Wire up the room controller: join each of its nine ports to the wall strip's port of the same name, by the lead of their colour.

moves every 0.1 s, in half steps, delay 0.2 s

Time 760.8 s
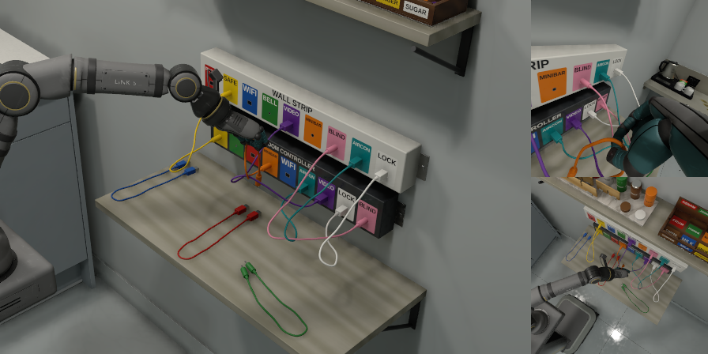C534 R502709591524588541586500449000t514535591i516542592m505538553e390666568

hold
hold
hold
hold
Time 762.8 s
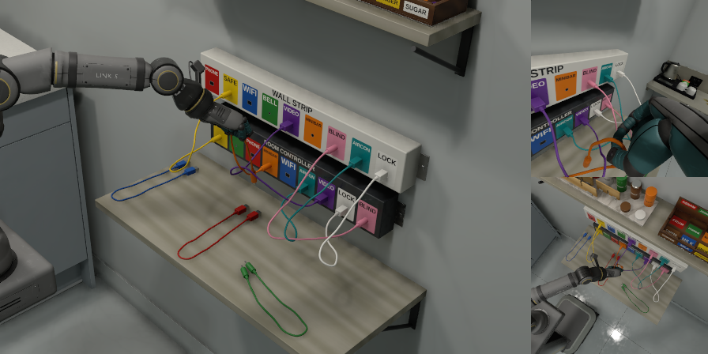C534 R492704595525586545587500451000t514535591i516542592m505538553e382662565

R441526550504484499500
R448538553502484500500
R460550552502482500500
R470558550500482500500
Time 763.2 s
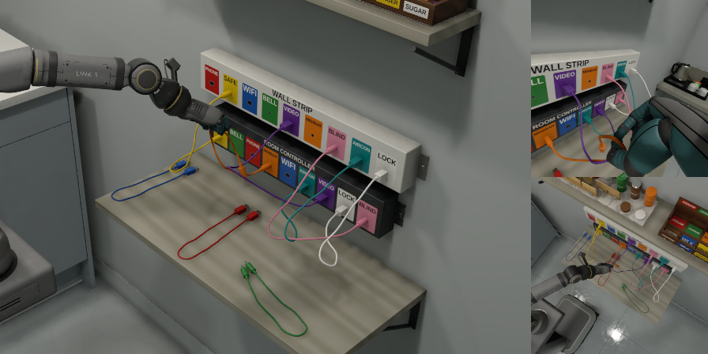C534 R481707603522584549591500459000t514535591i516542592m505538553e374659561

R481562545498482502500
R490562537498484502500
R498552527498488500500
R500538518500492500500
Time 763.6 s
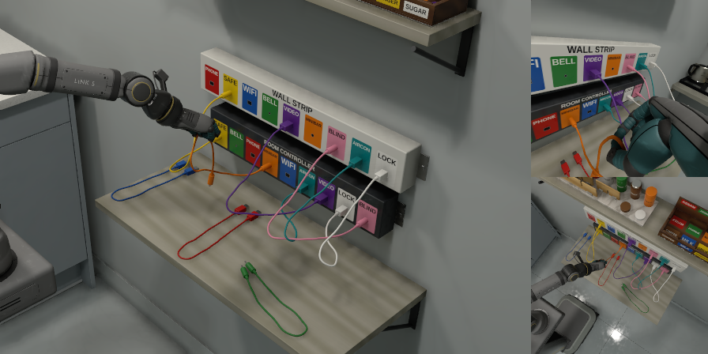C534 R475717612517585551595500469000t514535591i516542592m505538553e373659562

R501522512
hold
hold
hold
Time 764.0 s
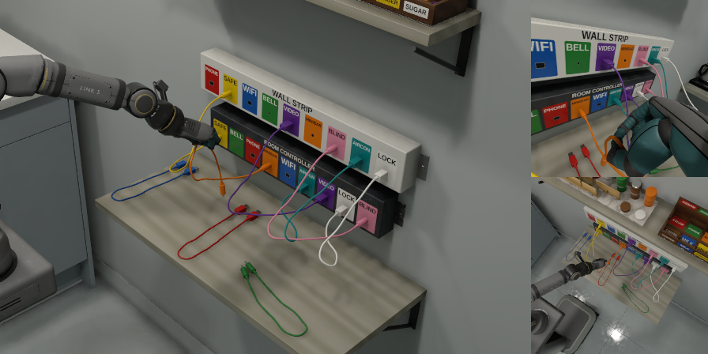C534 R475723615514585551596500474000t514535591i516542592m505538553e375660564

hold
hold
hold
hold
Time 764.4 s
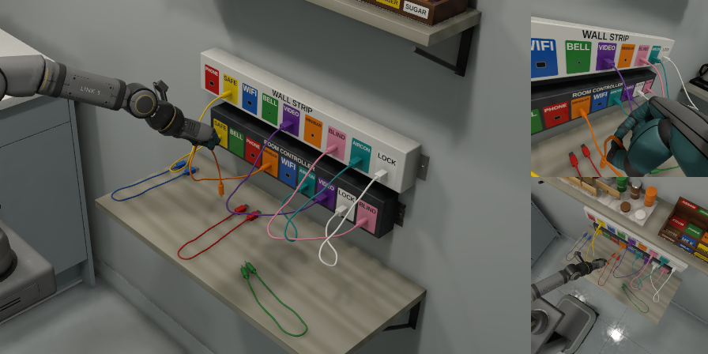C534 R475724616514585551596500474000t514535591i516542592m505538553e375660564

hold
hold
hold
hold
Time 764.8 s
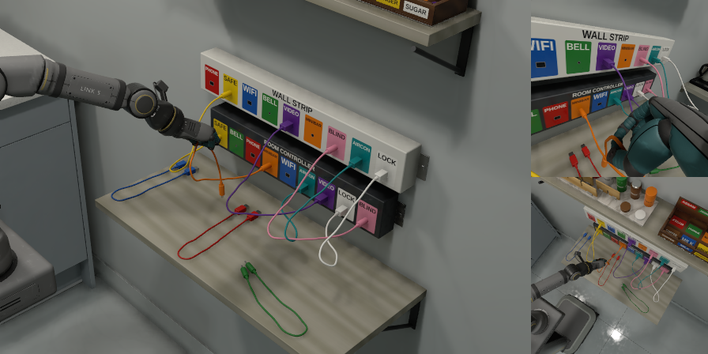C534 R475724615514585551596500474000t514535591i516542592m505538553e375660564

hold
hold
hold
hold
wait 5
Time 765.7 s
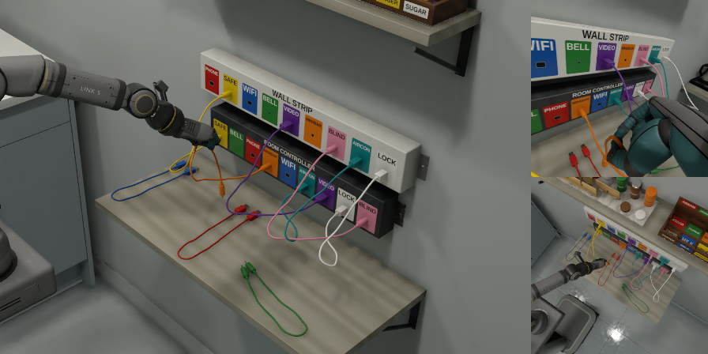C534 R475724615514585551596500474000t514535591i516542592m505538553e375660564

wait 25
R502486502
R503472503498498500500
R504450507498496500500
R503436512500494500500
R502422518500492500500
R499422525500490500500
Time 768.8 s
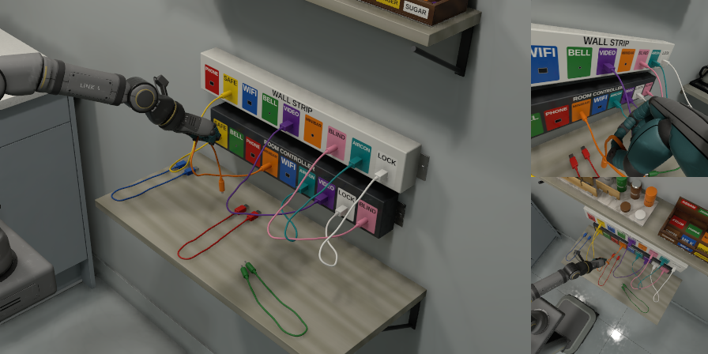C534 R475720616514585551597500475000t514535591i516542592m505538553e375660564

R491440535498482500500
R485468544498474500500
R484514540498474500500
R490552529498478500500
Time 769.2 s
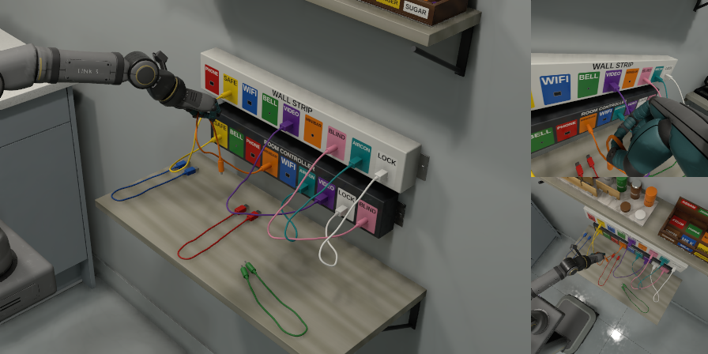C534 R475707620510585551598500481000t514535591i516542592m505538553e374660563

R495578515498484500500
R499588504498488500500
R500588500498492500500
R503588497
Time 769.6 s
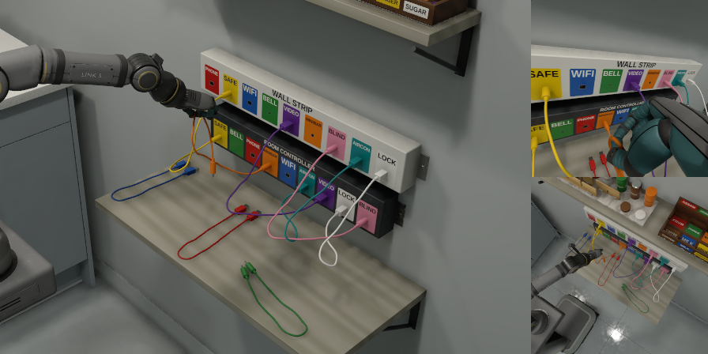C534 R472713626503586551600500495000t514535591i516542592m505538553e376660565

R505586497
R505580495498498500500
R505564495
R503548495
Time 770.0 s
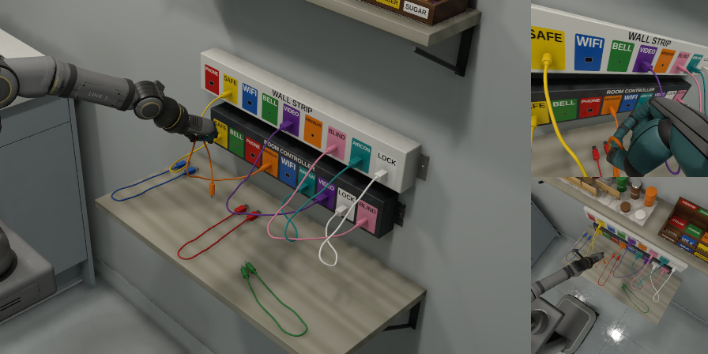C534 R472729626501587550600500498000t514535591i516542592m505538553e381662567

R502528498
hold
hold
hold
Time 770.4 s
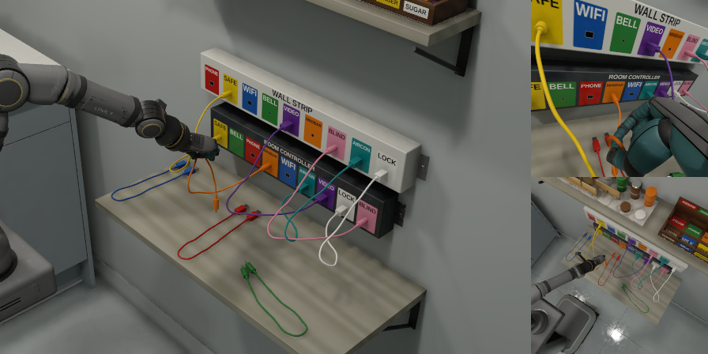C534 R473738625500587549600500499000t514535591i516542592m505538553e384663567

hold
R506488501
R513476501502502500500
R521458502502506500500
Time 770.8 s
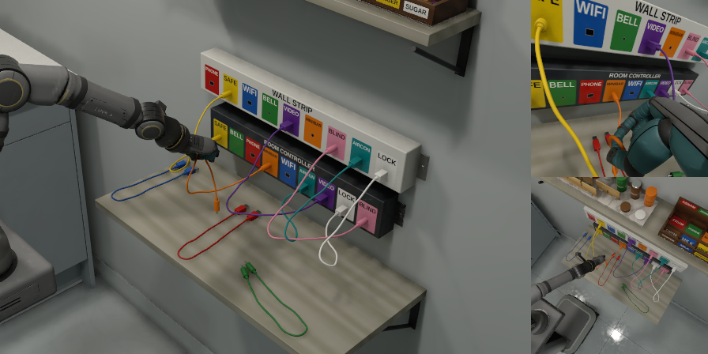C534 R473739625500587549600500499000t514535591i516542592m505538553e385663567

R528444504504508499500
R534430505504508499500
R536424506504510499500
R537422510504510499500
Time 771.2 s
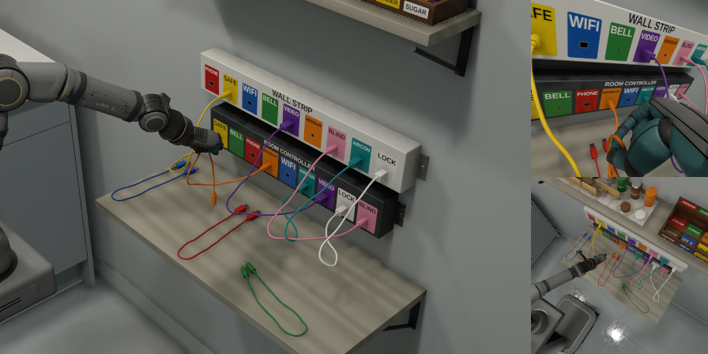C534 R476732626502586550600500497000t514535591i516542592m505538553e384663568

R538424512504510501500
R536424516504510501500
R534424523504510499500
R522428534
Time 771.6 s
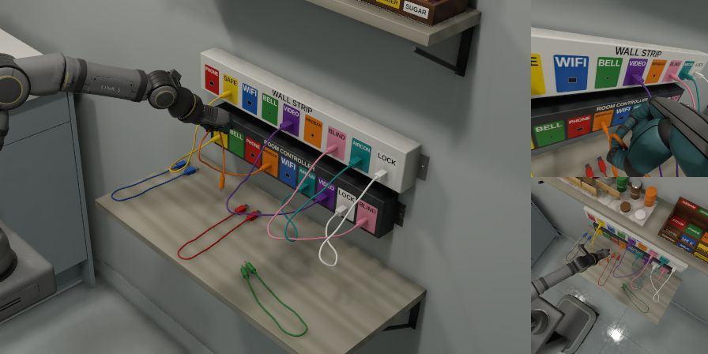C534 R482719627505585552600500491000t514535591i516542592m505538553e384664570

R510438545
R488466548500496500500
R472494547500490500500
R467512536498486500500
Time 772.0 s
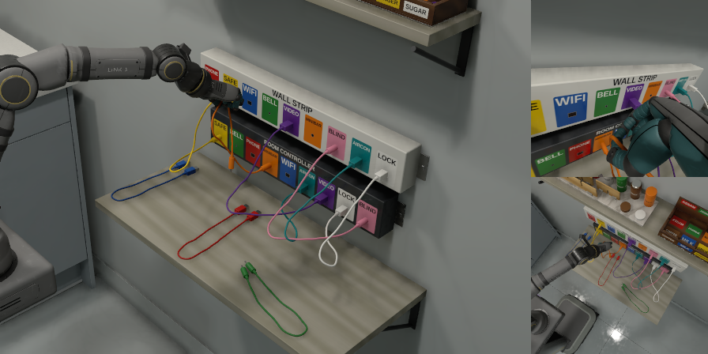C534 R487706633507584553599500486000t514535591i516542592m505538553e387666574

R473518525498488500500
R484514512
hold
hold
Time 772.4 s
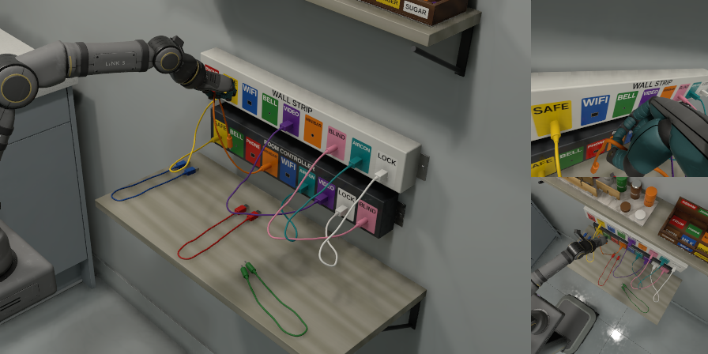C534 R482706640504585553600500493000t514535591i516542592m505538553e386666575

hold
hold
hold
hold
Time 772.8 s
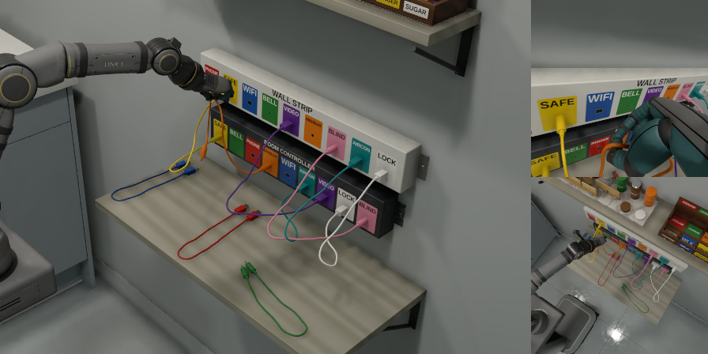C534 R481707640503585553600500494000t514535591i516542592m505538553e385666575

hold
hold
hold
hold
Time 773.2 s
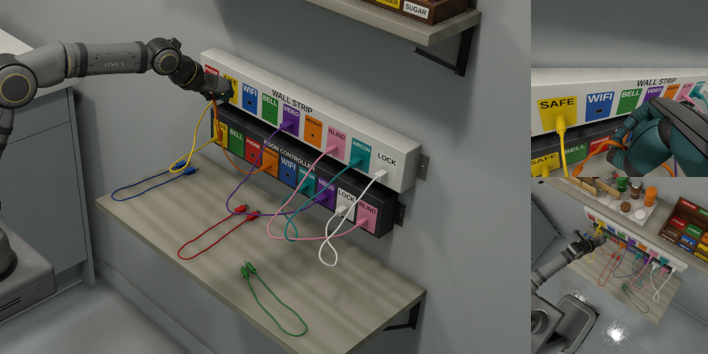C534 R481707640503585553600500494000t514535591i516542592m505538553e385666575

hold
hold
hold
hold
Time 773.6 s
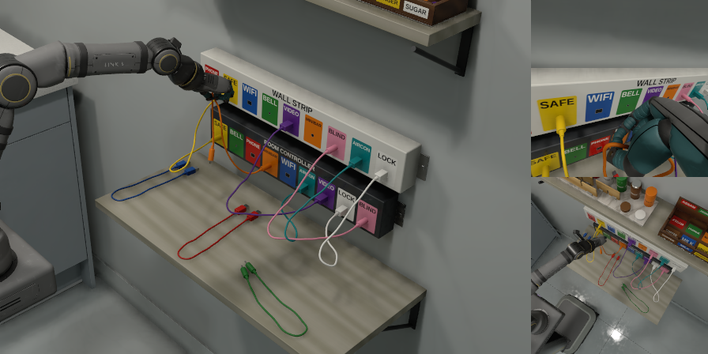C534 R481707640503585553600500494000t514535591i516542592m505538553e385666575

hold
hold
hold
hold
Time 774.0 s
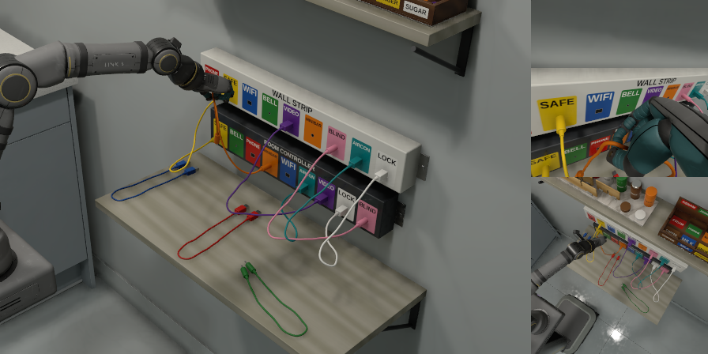C534 R481707640503585553600500494000t514535591i516542592m505538553e385666575

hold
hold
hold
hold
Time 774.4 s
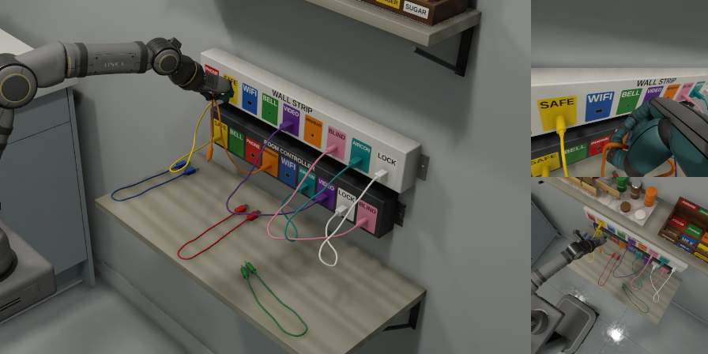C534 R481707640503585553600500494000t514535591i516542592m505538553e385666575

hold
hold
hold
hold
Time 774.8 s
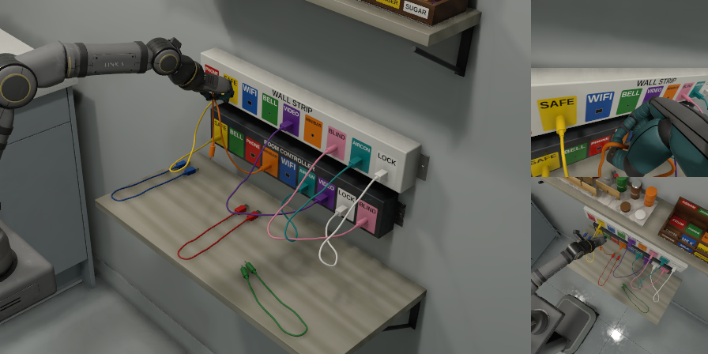C534 R481707640503585553600500494000t514535591i516542592m505538553e385666575

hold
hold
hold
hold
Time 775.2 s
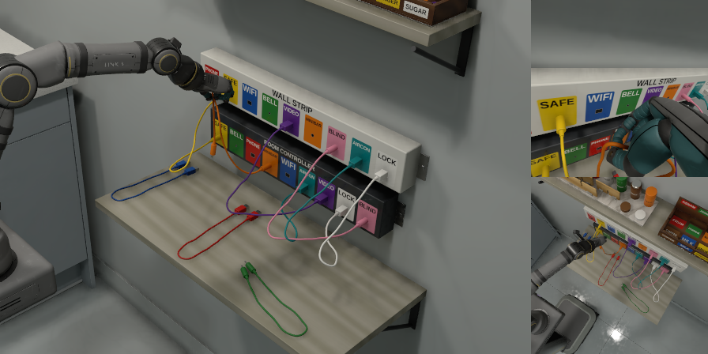C534 R481707640503585553600500494000t514535591i516542592m505538553e385666575

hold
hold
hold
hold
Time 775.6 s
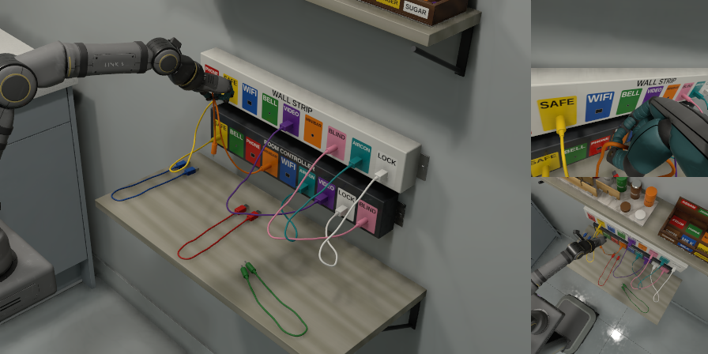C534 R481707640503585553600500494000t514535591i516542592m505538553e385666575

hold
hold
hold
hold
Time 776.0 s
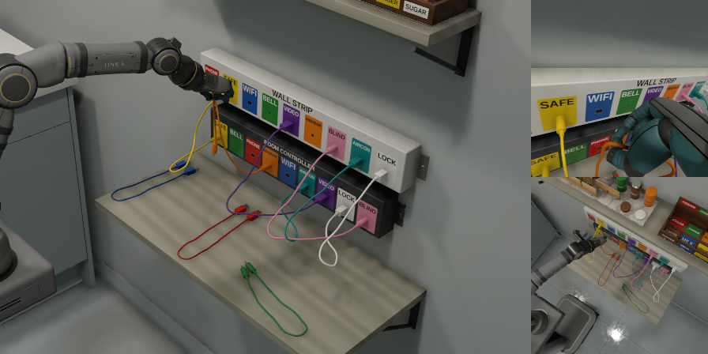C534 R481707640503585553600500494000t514535591i516542592m505538553e385666575

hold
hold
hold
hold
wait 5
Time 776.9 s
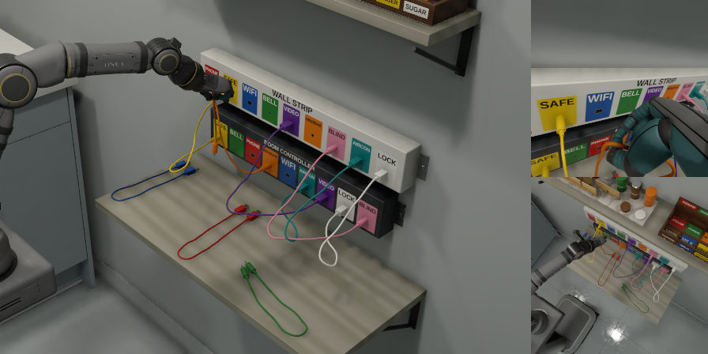C534 R481707640503585553600500494000t514535591i516542592m505538553e385666575

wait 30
R502512500500498500500
R502526498
R502544498498496500500
R502556498498494498500
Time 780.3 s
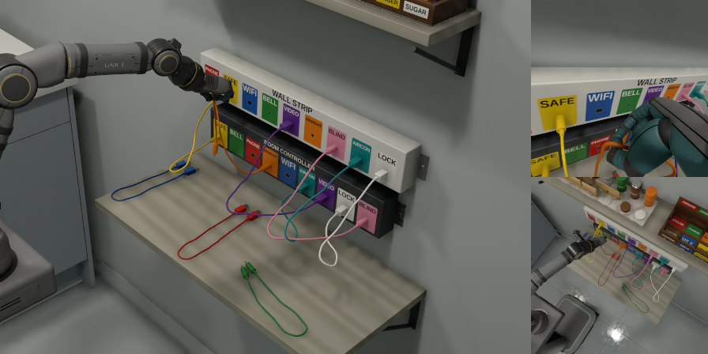C534 R481709640503585553600500495000t514535591i516542592m505538553e385666575

R503568495496494499500
R503574495496492501500
R501578496498492500500
R501576496498492500500
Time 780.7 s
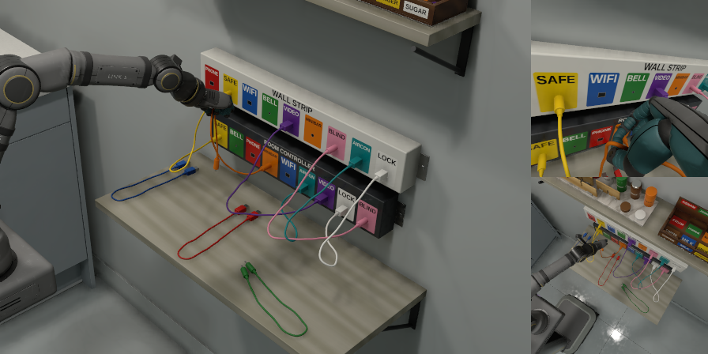C534 R481719640502586551600500498000t514535591i516542592m505538553e387666575

R501576496498492500500
R503576497500490500500
R503576495500490500500
R503576493502492500500
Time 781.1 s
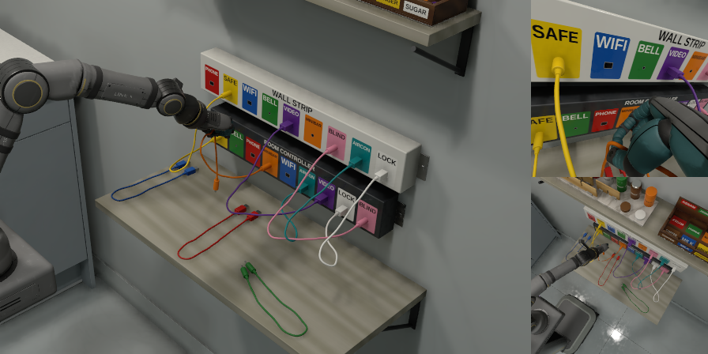C534 R481732639499586550600500503000t514535591i516542592m505538553e390668575

R499574486
R495572479504498499500
R492568465504500501500
R488560456504502501500
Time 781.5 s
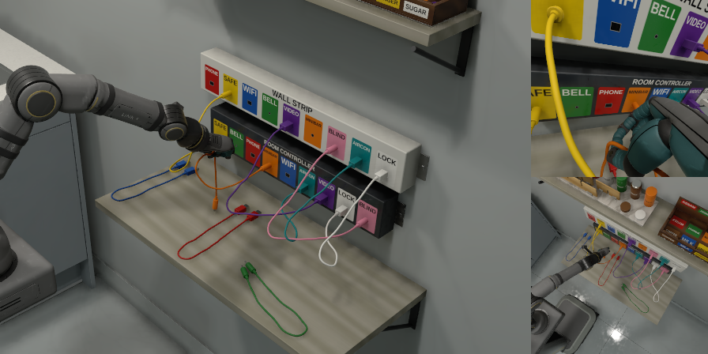C534 R481746637496586551600500507000t514535591i516542592m505538553e397671573

R484554446504504501500
R482550445506506501500
R481548443506506501500
R479548443504506501500
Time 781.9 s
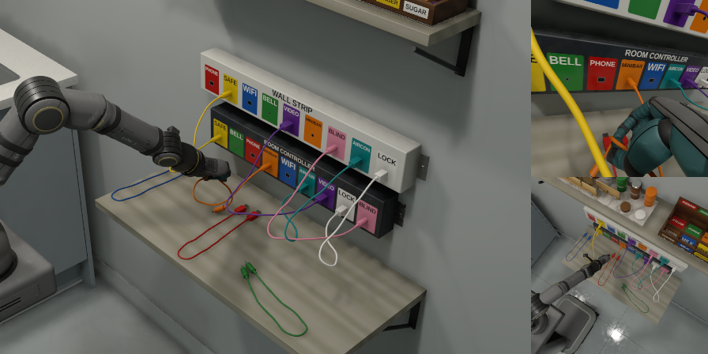C534 R479757630497585553600500506000t514535591i516542592m505538553e402673565

R479548443504506501500
R478548446504506499500
R478550446504506499500
R478550448504506499500
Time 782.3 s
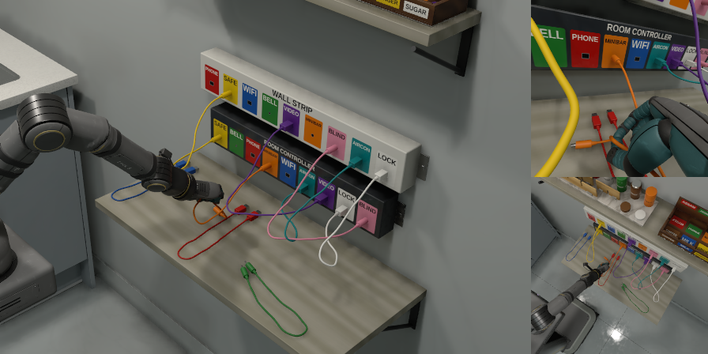C534 R475766619499583556600500502000t514535591i516542592m505538553e406675553

R479552451502508502500e514522460
R480548455502508502500
R484542465500506502500
R488532472500506500500
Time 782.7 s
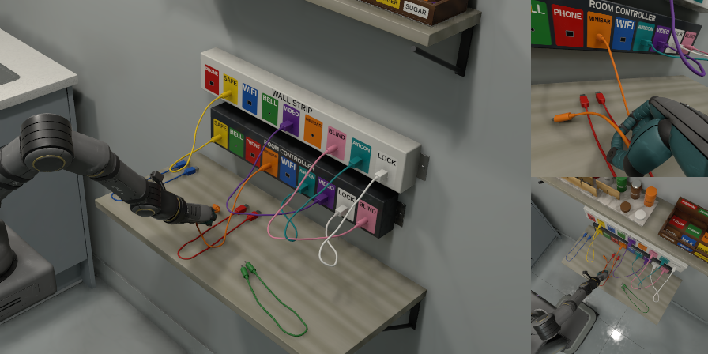C534 R471775610502582557600500497000t514535591i516542592m505538553e409680543

hold
R496508493
R500502498
hold
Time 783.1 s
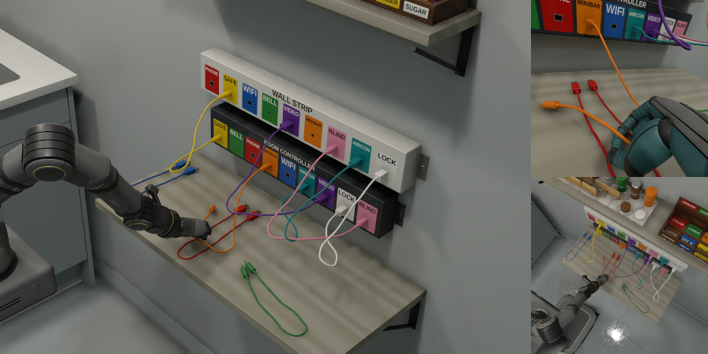C534 R469780606504582558600500494000t514535591i516542592m505538553e411683539

hold
Rt502514491i503487490
Rt503513493i502489494
Rt502503504i499503508m500500502
Rt500480514i497528515
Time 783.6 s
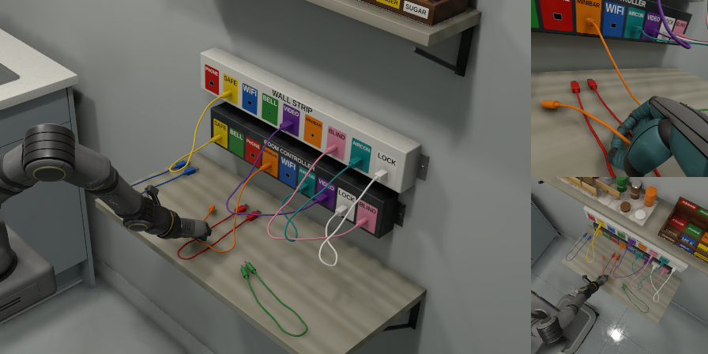C534 R469780606504582558600500494000t514535591i516542592m505538553e411683539

Rt499460512i497542511m500499507
Rt498459507i498540503m500500506
Rt499471499m500500505
Rt499486497m500500504
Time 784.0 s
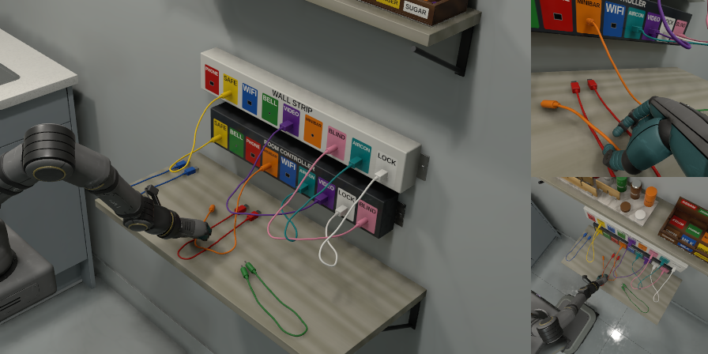C534 R469780606504582558600500494019t514520604i513566607m505537556e411683539

hold
hold
Rt500498500
hold
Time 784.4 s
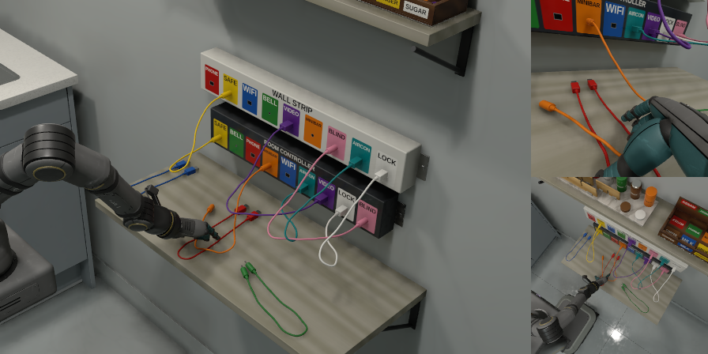C534 R469780606504582558600500494059t513491603i513588604m505537562e411683539

hold
Rt500503501
R500496502t500511501i500494501
R501492504t500511501i500489501
R502486510502500500500t500512501i500489501
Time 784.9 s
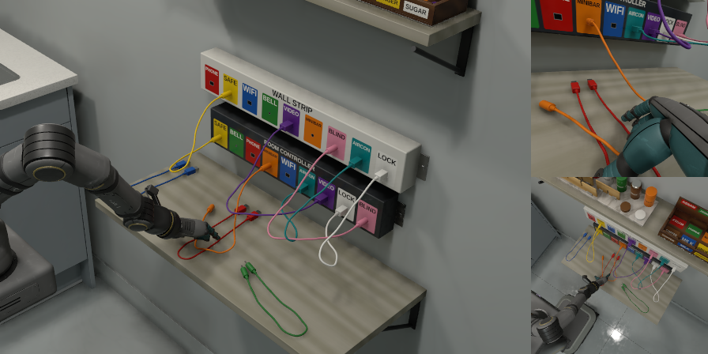C534 R469780606504582558600500494060t513490604i513588604m505537562e411683539

R503484514504502501500t500512500i500488500
R504484518508504500500t500512500i500488500
R505484521512506499500t500511500i500488500
R506488525516506498500t500510500i500488500
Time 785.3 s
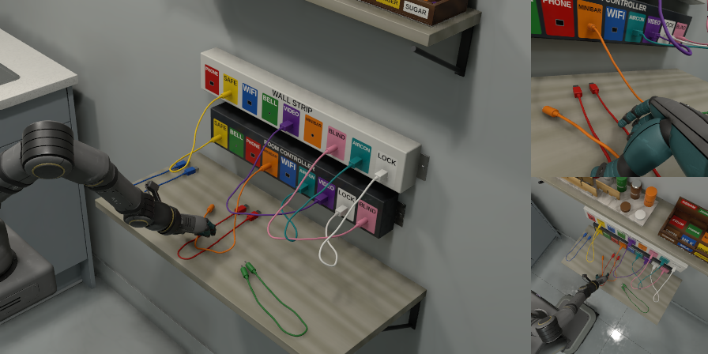C534 R470778607504581559600500494037t513506605i513574605m505537562e410682540

R506490527518508498500t500509500i500489500
R506494527520508498500t500508500i500495500
R505496530520510498500t500503500i500496500
R505498530522510497500i500499500
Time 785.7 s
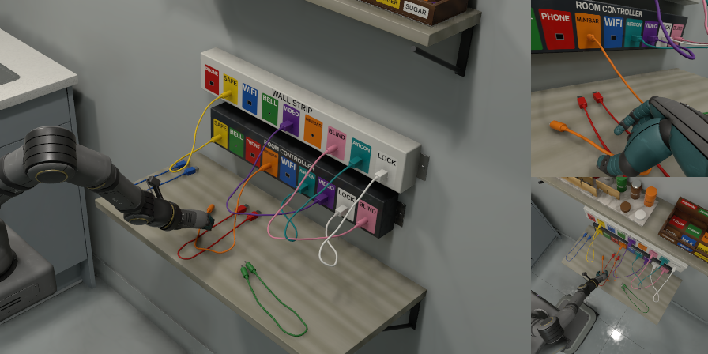C534 R471775612507575566599500489018t513517605i513559605m505537562e411684539

R505500530522510497500t501506498i501491498m500500499
R504502528522510497500t500502500i500499500m499500500
R504504528521510495500t500506499i500494499m500500499
R502506528521510495500t499499501i499503501m500500501
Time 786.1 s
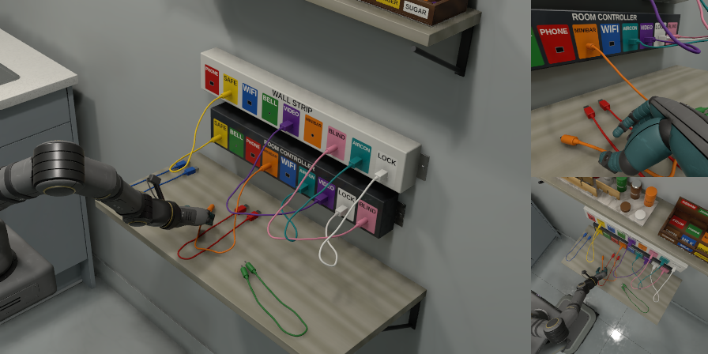C534 R472775618512565575599500483011t513522604i513554605m505537562e415689537

R502506526520508496500
R503504522516506497500
R502502516512504497500t500499500
R502502508508504498500
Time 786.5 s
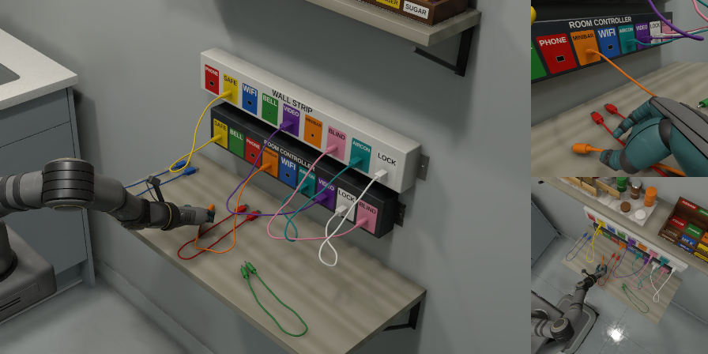C534 R472775623518555581598500478011t513522605i513556605m505537563e418697535

R501500504504502499500
hold
hold
R500500500
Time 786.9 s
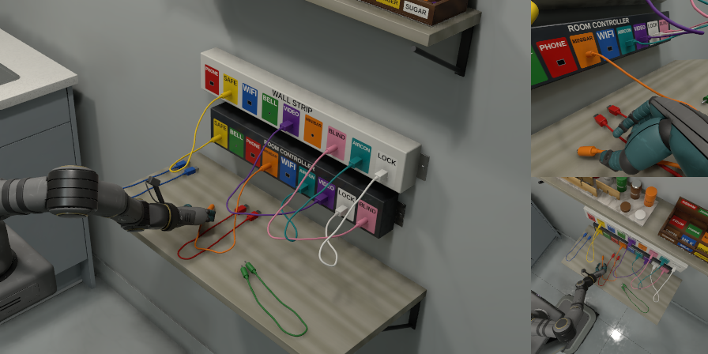C534 R472775624520551583597500476012t512522605i512556606m505537563e420701535

R500500502498500500500
R502502510492498502500
R507504523484496503500
R511510541477496505500
R514516554473496506500
R511520551477496505500
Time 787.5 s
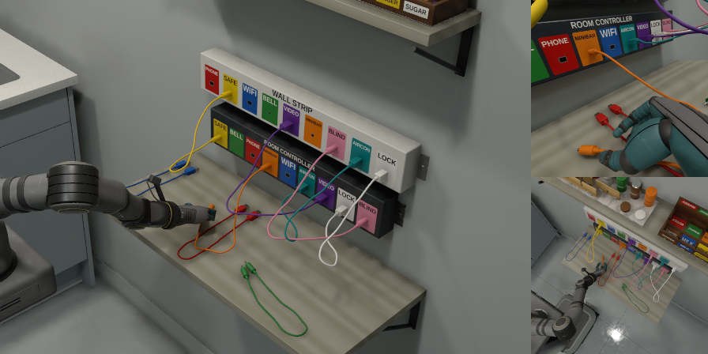C534 R473776626519555581597500477012t512522605i512556606m505537563e420699538

R509520539
R504516520494498501500
R502514510
R500508502498500500500
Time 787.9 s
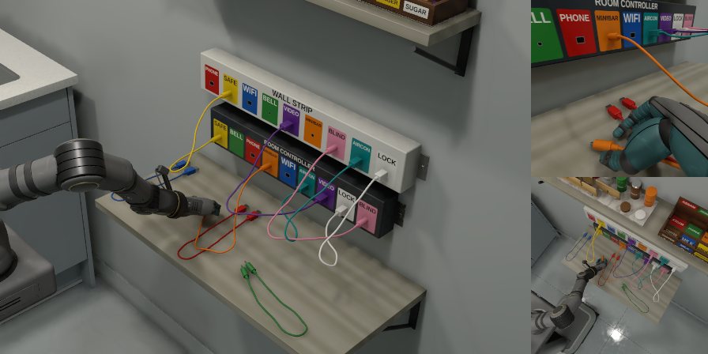C534 R475780634515566574598500480012t512522605i512557606m505537563e421696551

hold
R500500500
hold
hold
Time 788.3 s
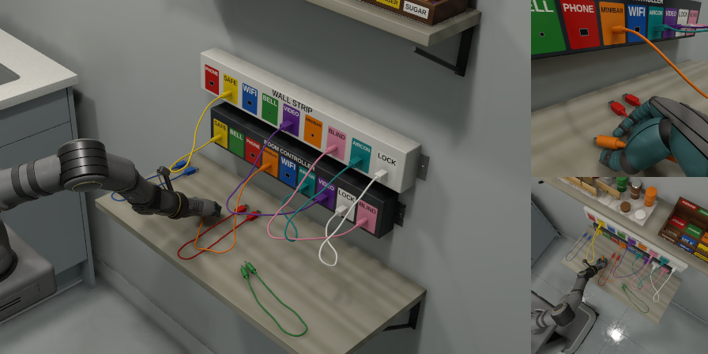C534 R475782635515567573598500480012t512522605i512557606m505537563e422697552

hold
R500498500
R500496500t500504500i500496500
Rt500506500i500494500
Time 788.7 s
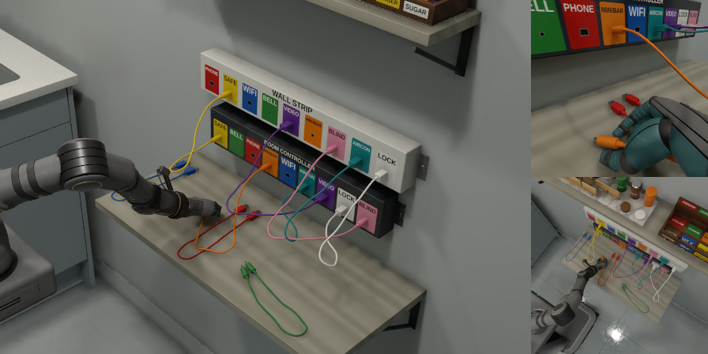C534 R475782635515567573598500480012t512522605i512557606m505537563e421697552

Ri501494500
Rt500505500i501494500
Rt500505500i501494500
Rt500501499i500497499
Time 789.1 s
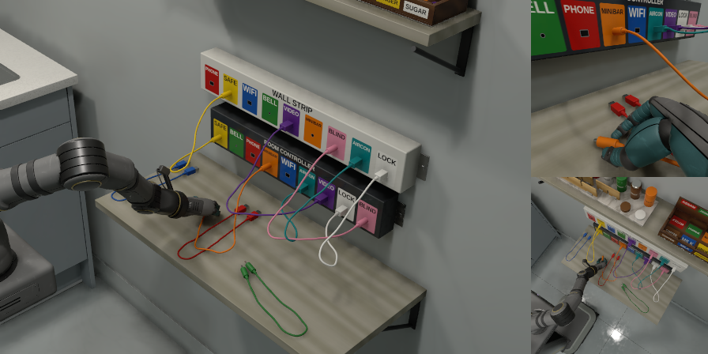C534 R475781635515567573598500480005t513527605i513551606m505537563e421697552

Rt501505498i501494498m500500499
Rt501510497i501490496m500500497
Rt501512496i502489496
Rm500500497
